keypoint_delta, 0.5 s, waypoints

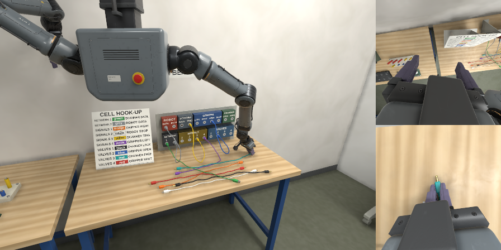R 449 697 1193, 47 85 26, 48 0 -88, 13. L -681 91 1105, 2 99 10, 100 -2 0, 94. Base. Camera 714, 0 38 93, 100 0 0

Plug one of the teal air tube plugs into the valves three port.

R519465475496500499487500524 L500500500 B500500500
